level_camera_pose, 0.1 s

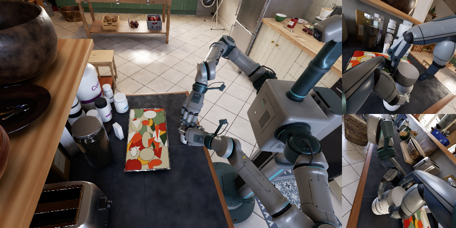R 136 562 486, -1 100 0, -40 0 -92, 56, tips 15 12 122, 21 83 123, 4 83 123, -13 83 119, -28 85 106. L 128 605 482, -3 55 83, 100 0 4, 59, tips 16 -10 123, 24 -84 123, 7 -85 123, -8 -29 65, -17 -31 57. Camera 717, 5 73 68, 100 -6 0
R534641371499600500460500408056t500500500i500500500m500500500r500500500l500500500 L532651371497555583600500504059t500500500i500500500m500500500r500500500l500500500

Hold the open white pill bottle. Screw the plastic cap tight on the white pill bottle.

R534641372499600500505500400056i500501500m501500499r500501500 L532652371497556583600500504044t501466491i498519499m500521495r500500499l501500501
